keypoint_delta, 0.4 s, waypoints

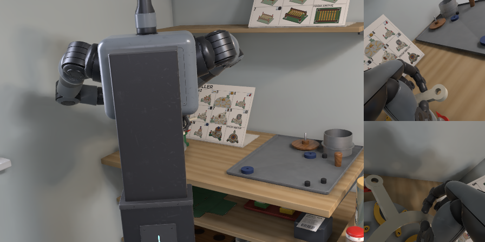R -116 588 1959, -9 100 -4, -27 1 96, 3, tips 17 34 108, 25 61 110, 6 45 64, -14 43 56. L -48 584 1787, 5 100 -7, -84 0 -54, 4, tips 17 -32 107, 25 -61 109, 6 -45 64, -13 -42 57. Base. Camera 1530, -2 29 96, 100 7 0

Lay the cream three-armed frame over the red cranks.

R462521511499500505501499497t504511495i499487492m500500500r500500500 L468522514504500503496499498t502488495i499512493m500500500r500501500 B500500500
